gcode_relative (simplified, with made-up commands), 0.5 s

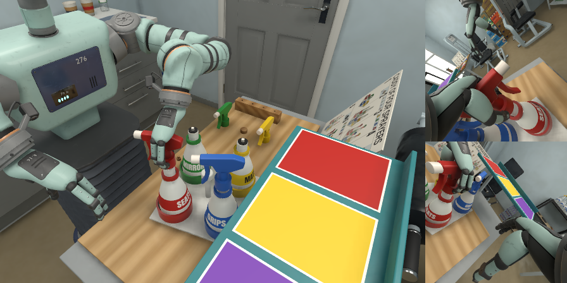R 455 -232 254, 0 0 -100, 96 27 0, 81, tips 13 -10 103, 20 89 104, 5 89 105. L 476 -39 217, 0 0 -100, -34 94 0, 29, tips 13 -18 104, 20 -60 105, 5 -59 105. Base. Camera 792 -306 607, -44 61 -66, 82 57 -2

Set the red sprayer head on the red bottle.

T2 G91 G1 X0.3 Y-0.1 Z-5.9 A0.0 B0.0 C0.0 S13.9
